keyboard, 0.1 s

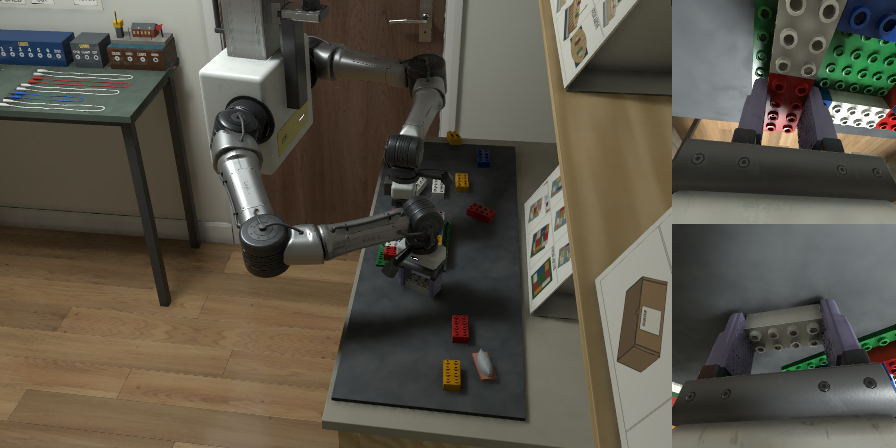R 149 1091 1304, 0 100 0, -82 0 57, 62. L 131 1066 1538, 0 100 0, -18 0 -98, 30. Base. Camera 1119, -2 58 82, 100 3 0

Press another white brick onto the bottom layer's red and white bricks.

R> x9 L> r5 x9
